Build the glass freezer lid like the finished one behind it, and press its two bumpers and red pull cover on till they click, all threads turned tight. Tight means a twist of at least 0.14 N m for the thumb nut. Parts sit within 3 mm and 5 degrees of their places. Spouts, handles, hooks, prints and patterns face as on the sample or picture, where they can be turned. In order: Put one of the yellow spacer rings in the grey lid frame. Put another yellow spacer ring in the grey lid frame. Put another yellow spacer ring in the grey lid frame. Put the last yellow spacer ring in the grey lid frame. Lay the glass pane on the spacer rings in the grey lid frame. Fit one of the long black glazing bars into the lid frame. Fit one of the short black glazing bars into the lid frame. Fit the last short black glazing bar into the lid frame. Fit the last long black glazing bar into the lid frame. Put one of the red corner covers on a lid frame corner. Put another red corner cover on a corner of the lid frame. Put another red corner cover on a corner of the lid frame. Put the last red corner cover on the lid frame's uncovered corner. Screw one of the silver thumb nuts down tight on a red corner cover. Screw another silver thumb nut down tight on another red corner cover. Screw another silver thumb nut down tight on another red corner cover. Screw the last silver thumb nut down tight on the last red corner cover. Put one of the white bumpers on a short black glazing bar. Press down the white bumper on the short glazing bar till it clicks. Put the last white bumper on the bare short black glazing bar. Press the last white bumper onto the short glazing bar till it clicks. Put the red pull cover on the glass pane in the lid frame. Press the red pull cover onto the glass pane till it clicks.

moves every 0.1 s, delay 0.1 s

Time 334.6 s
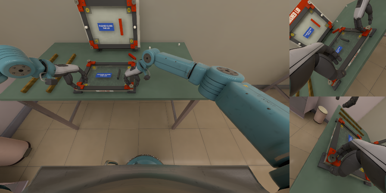C555 R477616355500600500403500523032t516524624i524571626m507571625e553560305 L418593332500600501471501404030t516476624i524430625m506431626e367540251 E500555

R488500472
R504501472
R514500483t509504500
R518500510t504503500
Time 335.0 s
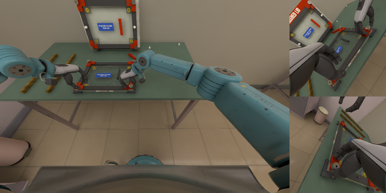C555 R475616347500600501403500523033t514522624i524570626m507571625e560561306 L418593332500600501471501404030t516476624i524430625m506431626e367540251 E500555

R512500529t501501500
R497501526
R484500512
R480499488e491495501
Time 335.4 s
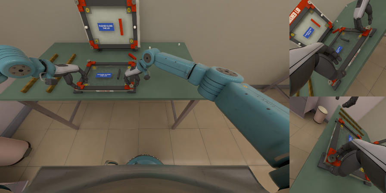C555 R477616355500600500403500523032t516524624i524570626m507571625e553561305 L418593332500600501471501404030t516476624i524430625m506431626e367540251 E500555

R487499472
R503500472
R514500483t507505500
R519501511
